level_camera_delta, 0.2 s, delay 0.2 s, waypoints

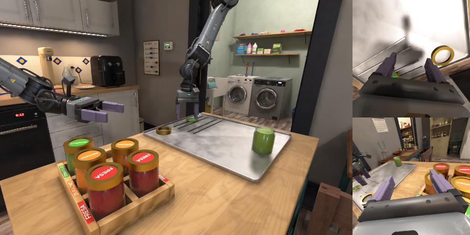R -198 157 545, 98 10 -17, -18 0 -98, 94. L 53 251 823, 0 100 0, -99 0 -14, 76. Base. Camera 330, 0 30 95, 100 -1 0

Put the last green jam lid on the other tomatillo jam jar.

R500500500 L527520589499531500500 B500500500
